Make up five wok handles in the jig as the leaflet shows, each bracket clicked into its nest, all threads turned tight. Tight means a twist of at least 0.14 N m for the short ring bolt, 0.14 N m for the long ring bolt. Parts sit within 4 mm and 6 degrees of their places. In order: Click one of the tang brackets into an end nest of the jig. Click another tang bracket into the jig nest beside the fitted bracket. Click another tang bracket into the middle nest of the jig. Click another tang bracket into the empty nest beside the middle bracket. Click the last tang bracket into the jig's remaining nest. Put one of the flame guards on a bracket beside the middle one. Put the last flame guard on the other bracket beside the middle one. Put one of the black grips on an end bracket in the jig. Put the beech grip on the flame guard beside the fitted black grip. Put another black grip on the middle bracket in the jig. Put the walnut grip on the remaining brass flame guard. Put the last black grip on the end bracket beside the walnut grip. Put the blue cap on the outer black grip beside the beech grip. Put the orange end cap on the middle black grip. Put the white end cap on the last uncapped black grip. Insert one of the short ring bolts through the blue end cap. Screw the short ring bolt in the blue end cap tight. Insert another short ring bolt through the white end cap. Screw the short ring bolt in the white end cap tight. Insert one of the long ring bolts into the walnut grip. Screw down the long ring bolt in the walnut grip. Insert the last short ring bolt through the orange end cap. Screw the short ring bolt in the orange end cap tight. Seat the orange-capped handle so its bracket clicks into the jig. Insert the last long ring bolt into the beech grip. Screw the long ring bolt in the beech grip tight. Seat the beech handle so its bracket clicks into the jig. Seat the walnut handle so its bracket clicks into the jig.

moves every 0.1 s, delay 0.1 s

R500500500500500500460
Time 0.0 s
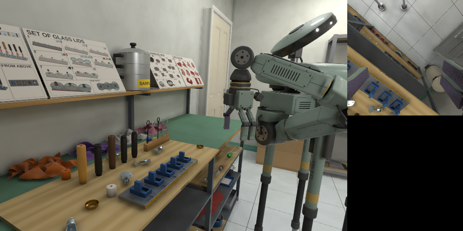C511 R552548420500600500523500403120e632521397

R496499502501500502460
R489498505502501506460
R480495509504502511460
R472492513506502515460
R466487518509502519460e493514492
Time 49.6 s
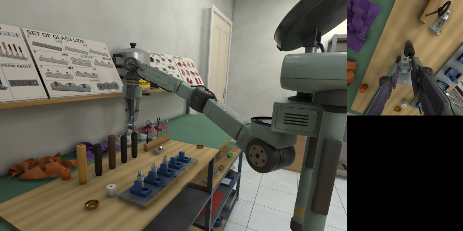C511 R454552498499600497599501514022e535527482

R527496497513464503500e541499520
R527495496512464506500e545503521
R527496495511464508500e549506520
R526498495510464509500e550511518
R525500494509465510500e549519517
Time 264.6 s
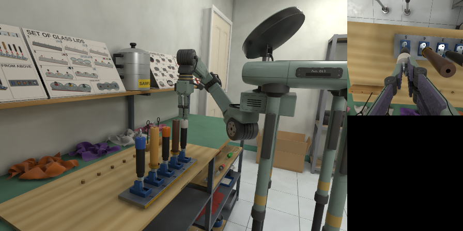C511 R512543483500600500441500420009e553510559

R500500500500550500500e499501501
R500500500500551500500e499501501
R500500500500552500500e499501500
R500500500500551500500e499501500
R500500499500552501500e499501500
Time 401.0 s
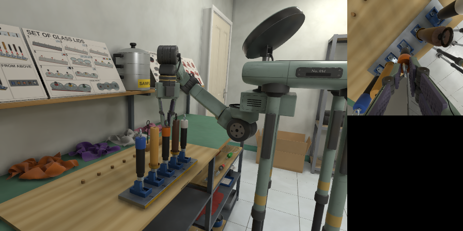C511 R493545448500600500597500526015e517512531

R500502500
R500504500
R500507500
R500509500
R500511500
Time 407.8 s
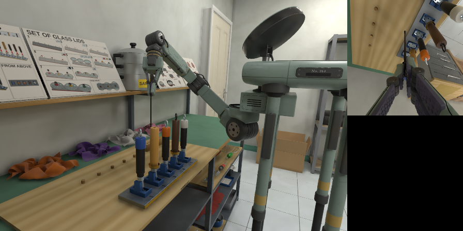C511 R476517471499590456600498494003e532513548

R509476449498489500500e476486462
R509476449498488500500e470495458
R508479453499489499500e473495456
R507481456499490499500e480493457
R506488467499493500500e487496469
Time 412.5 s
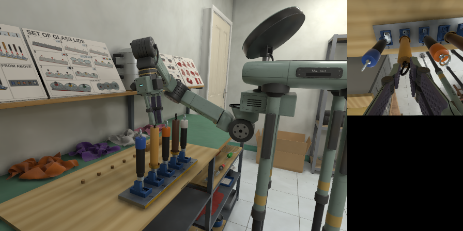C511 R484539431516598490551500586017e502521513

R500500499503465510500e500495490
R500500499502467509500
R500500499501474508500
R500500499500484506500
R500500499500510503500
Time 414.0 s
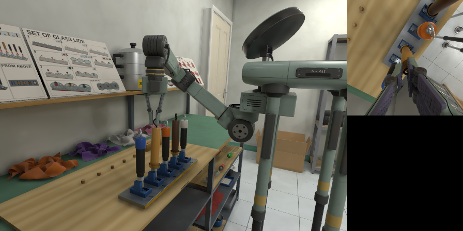C511 R483539431500600500600500507008e511507512

hold
R501500500500491499527
R501500500500482499500
R500500500500474500500e490513499
R500500500500465500500
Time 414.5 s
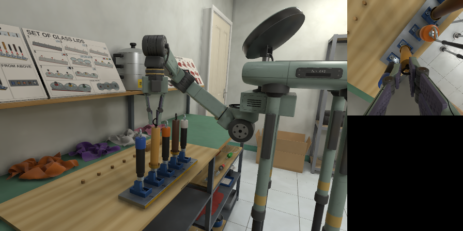C511 R483539431500600500595500530021e509510511

R500500500500456500500
R500500500500449500500
R500501500500447500500e487521494
R500501500500445500500e489517494
R500500500500446500500e495507497
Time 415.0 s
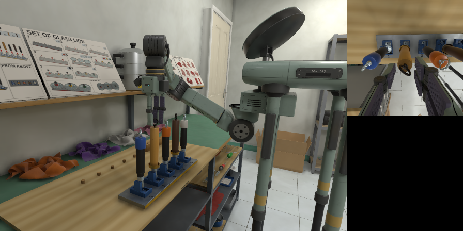C511 R483539431500600500542500591035e503518509

R500499500500446500500e499501499
R500500500500445500500e500500500
R500501500500446500500e500500500
R500500500500447500500e500500500
R500500500500446500500e500500500
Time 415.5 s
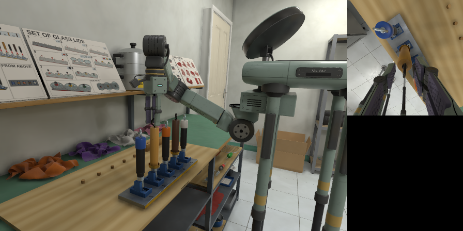C511 R483539431500600500436500577035e502520509

R500500500500445500500e501499500
R500500500500446500500e501499500
R500500500500446500500e500500500
R500500500500446500500e500500500
R500500500500446500500e500500500
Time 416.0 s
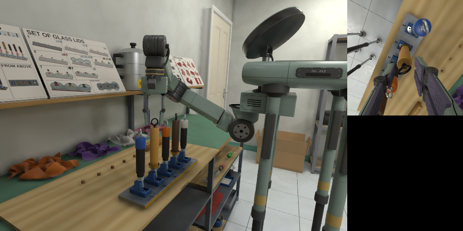C511 R483539431500600500400500494035e502520508

R500500500500445500500e500500500
R500500500500447500500e500500500
R500500500500446500500e500500500
R500500500500447500500e500500500
R500500500500446499500e500499500
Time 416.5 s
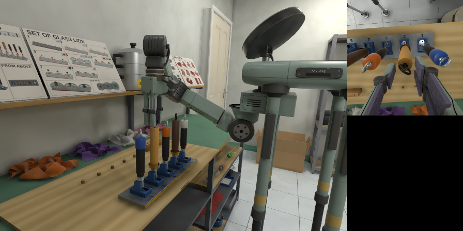C511 R483539431500600500454500411035e502520509

R500500500500446499500e500499500
R500500500500446500500e500500500
R500500500500445500500e500500500
R500500500500446500500e500500500
R500500500500445500500e500500500
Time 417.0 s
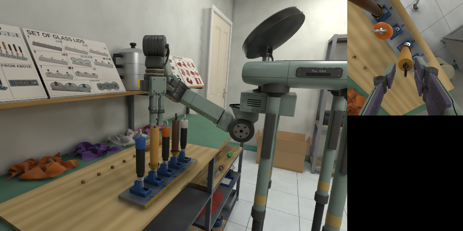C511 R483539431500600500552500414035e502520509

R500500500500449500500e500500500
R500500500500468500500
hold
hold
R500500500500500500500
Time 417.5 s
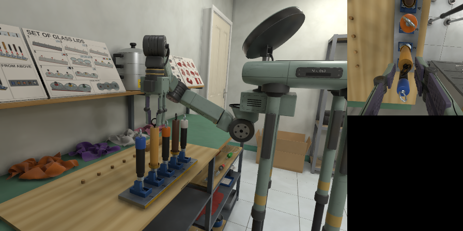C511 R483539431500600500591500458035e502520508

hold
R500500500500500500474
hold
hold
hold
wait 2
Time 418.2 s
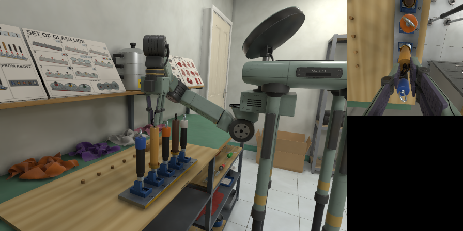C511 R483539431500600500591500458013e501520508

hold
hold
R500500500500504500500
R500500500500522500500
R500500500500541500500
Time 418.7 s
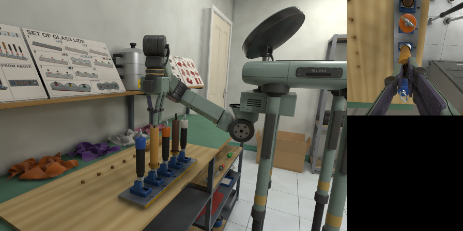C511 R483539431500600500588500452008e502520508

R500499500500550500500e514479507
R500499500500552500500
R500500500500551500500e509488504
R500500500500552500500e505495502
R500500500500551500500e500501501
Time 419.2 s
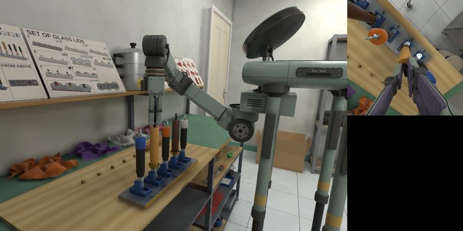C511 R483539431500600500513500401008e507511511

R500500500500550500500e500500501
R500500500500551500500e500500501
R500500500500552501500e499501500
R500500500500551501500e501499500
R500500500500551500500e500501500
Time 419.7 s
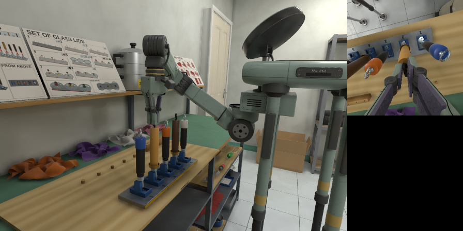C511 R483539431500600500425500433008e508511511

R500500500500552500500e500500500
R500500499500551500500e500500500
R500500500500551500500e499501500
R500500500500550500500e501499501
R500500500500552500500e500501501
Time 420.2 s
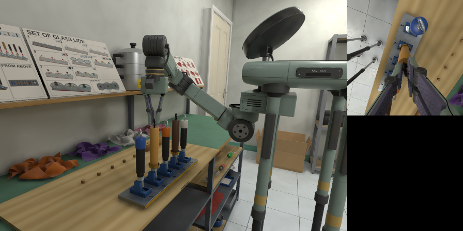C511 R483539431500600500406500534008e508511511

R500500500500551500500e500500501
R500500500500552500500e500500501
R500500500500551500500e500501500
R500500500500551500500e501499500
R500500500500552500500e499501500
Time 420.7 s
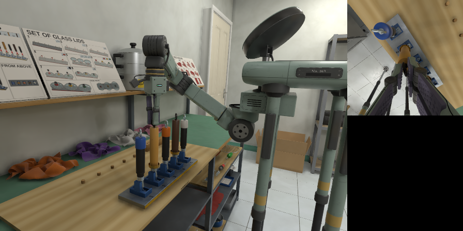C511 R483539431500600500466500594008e508511511

R500500500500552500500e500500500
R500501500500551500500e500500500
R500500500500551500500e499500499
R500500500500552500500e501498500
R500500500500550500500e500500499
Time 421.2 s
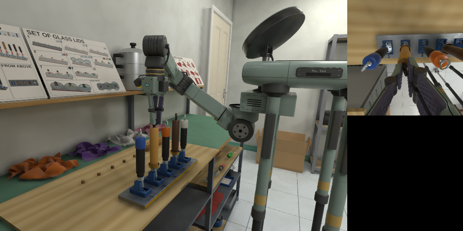C511 R483539431500600500559500581008e508511511

R500500500501551500500e503496500
R500500500500551500500
R500500500500548500500e508489502
R500500500500529500500
R499501500500511500500
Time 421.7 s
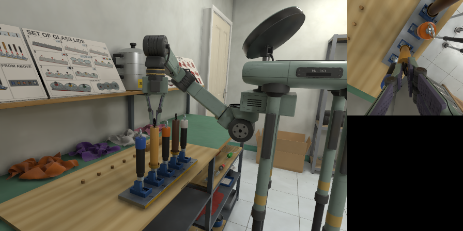C511 R484539430500600500600500503008e511507512

hold
hold
R500500500500492500526
R500500500500483500500
R500500500500474500500e490513498
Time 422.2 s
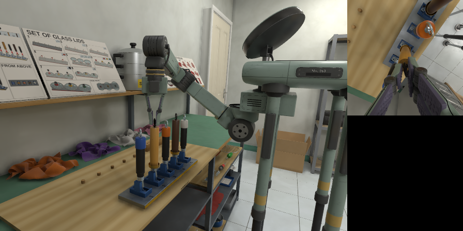C511 R483539431500600500600500508012e510507512

R500500500500465500500
R500500500500455500500
R500500500500448500500
R500500500500446500500e486521492
R500500500500445500500
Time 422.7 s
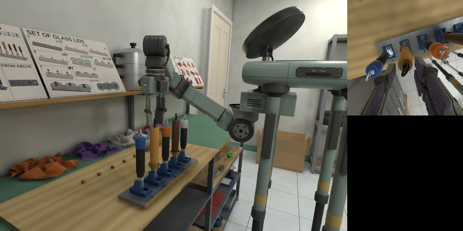C511 R483539431500600500564500577034e505515510

R500500500501446500500e496507497
R500500500501445500500e500499499
R500500500500445500500e500499499
R500501500500444500500e500500500
R500500500500445500500e501499501
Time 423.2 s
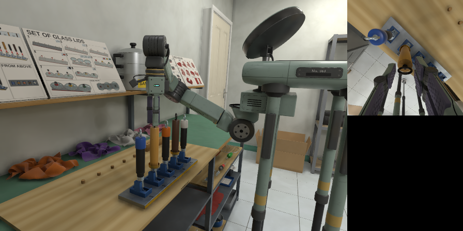C511 R483539431500600500466500594034e502520508

R501500500500445500500e500499500
R500500500500445500500e500500500
R500500500500445500500e500500500
R500500500500445500500e500500500
R500500500500445500500e500500500
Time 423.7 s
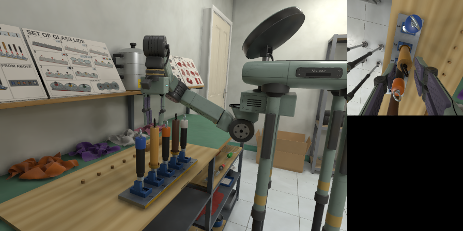C511 R483539431500600500402500519034e502520509

R500500500500445500500e500500500
R500500500500446499500e500500500
R500500500500445499500e500500500
R500500500500444500500e500500500
R500500500500445500500e500500500
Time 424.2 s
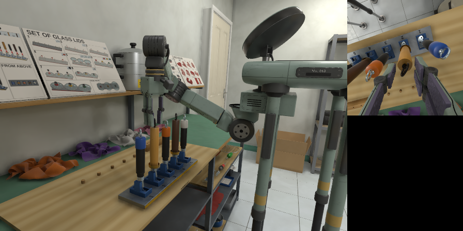C511 R483539431500600500435500424034e502520508

R500500500500446500500e501499501
R500500500500445500500e501499501
R500500500500445500500e500500500
R500500500500444500500e500501500
R500500500500444500500e500500500
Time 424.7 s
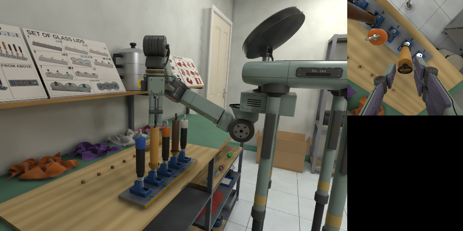C511 R483539431500600500532500405034e502520509

R500500500500445500500e500500500
R500500500500450500500e500500500
R500500500500468500500
hold
hold
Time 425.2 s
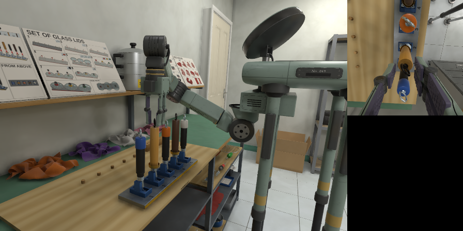C511 R483539431500600500591500458034e502520509

hold
R500500500500500500474
hold
hold
hold
hold
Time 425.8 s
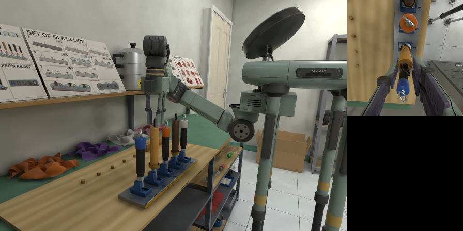C511 R483539431500600500591500458023e501520508

hold
hold
hold
R500500500500512500500
R500500500500533500500
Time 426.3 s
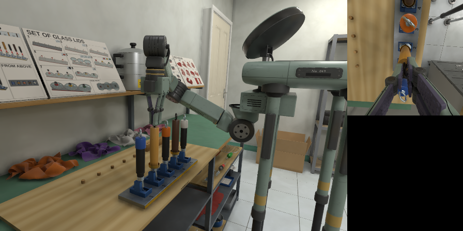C511 R483539431500600500591500458007e501520508

R500500500500546500500e512481506
R500500500500550500500
R500500500500552500500
R500500500500552500500e506492502
R500499500500551500500e501499501
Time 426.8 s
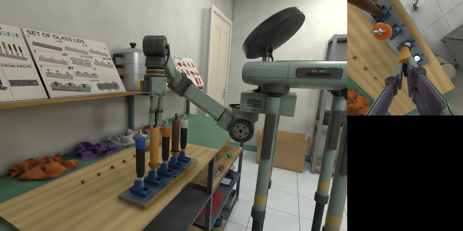C511 R483540430500600501532501405007e507512511

R500500500499552500500e500500501
R500500500499551500500e499502501
R500500500500551500500e500499500
R500500500500551500500e499500499
R500500500500553500500e500501500
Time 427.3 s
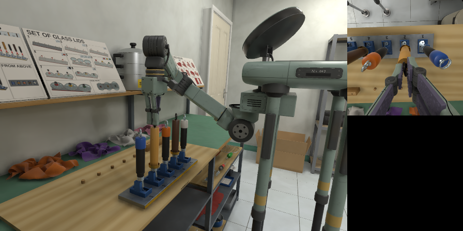C511 R483540431500600500440500420007e508511511

R500500500500551500500e501499500
R500500500500551500500e499501500
R500500500500551500500e500499500
R500500500500551500500e500500500
R500500500500551500500e500501500
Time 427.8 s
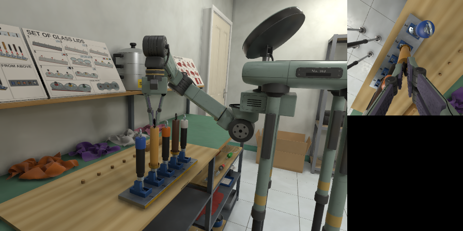C511 R483540431500600500400500505007e508511511

R500500499500551500500e500500500
R500500500500552500500e499501500
R500500500500551500500e501499500
R500501500500552500500e500500500
R500500500500552500500e500500500
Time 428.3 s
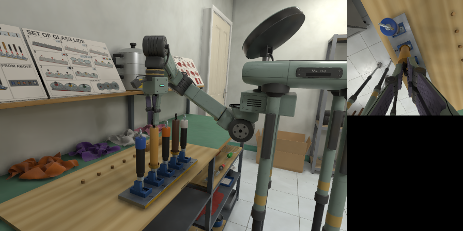C511 R483540431500600500457500590007e508511511

R500500500500550500500e500499500
R500500500500551500500e499501499
R500500500500551500500e501499500
R500500500500552500500e500501500
R500500500500552500500e499501500
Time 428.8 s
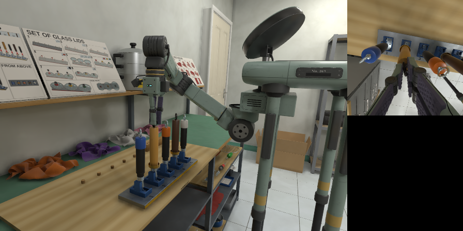C511 R483540431500600500541500591007e508511511

R500500500500551500500e500499500
R500500500500552500500
R500500500500551500500e511486502
R500500500500539500500e506492501
R500500500500520500500
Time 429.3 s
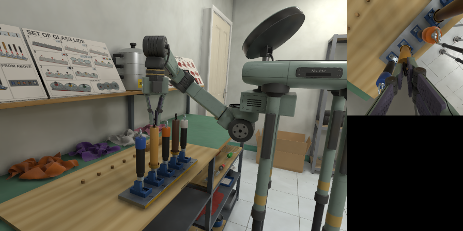C511 R483540430500600500599500517007e510508512

hold
hold
R500500500500492500528
R499500500500483500500
R499500500500473500500
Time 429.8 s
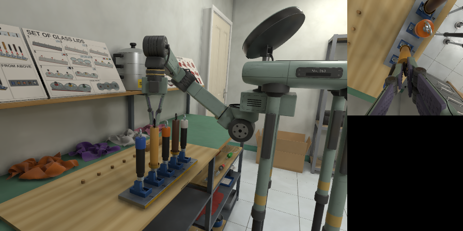C511 R484540430500600500600500503008e510507512

R500500500500464500500e488516497
R501500500500455500500
R500501500500448500500
R500500500500446500500
R500500500500445500500
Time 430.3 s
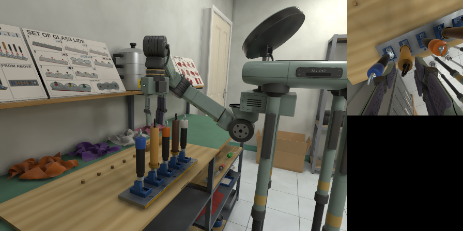C511 R483540430500600500572500569035e505516510

R500500500501446500500e494510495
R500500500501446500500e498504498
R500500500500445500500e500500500
R500500500500446500500e501499501
R500500500500446500500e501499501
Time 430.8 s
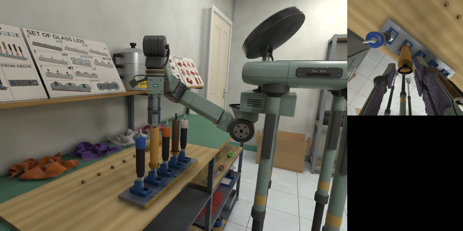C511 R483540431500600500465500594035e502520509

R500500500500446500500e500500500
R500500500500445500500e500500501
R500500500500446500500e500500500
R500500500500445500500e500500500
R500500500500445500500e500500500
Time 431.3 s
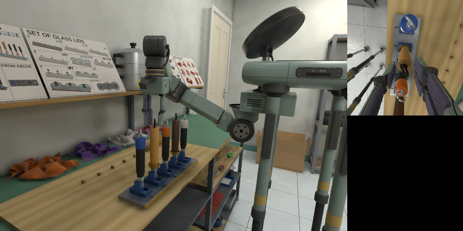C511 R483540431500600500404500529035e502520509

R500500500500446500500e500500500
R500500500500445500500e500500500
R500500500500445500500e500500500
R500500500500445500500e500500500
R500500500500445500500e500500500
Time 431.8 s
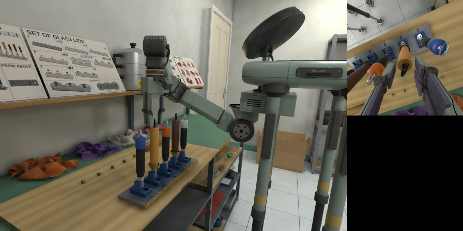C511 R483540431500600500427500431035e502520509

R500500500500445500500e500500500
R500500500500446500500e500500500
R500500500500446500500e500499500
R500500500500445500500e500499500
R500501500500446500500e500500500
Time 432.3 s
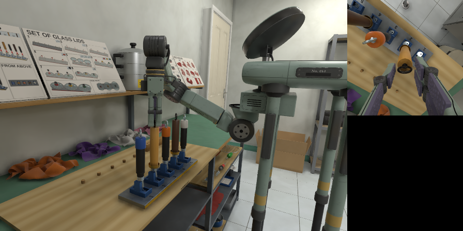C511 R483540430500600500523500403035e502520509

R500501500500445500500e500500499
R500500500500448500500e500499499
R500499500500468500500
R500500500500489500500
hold
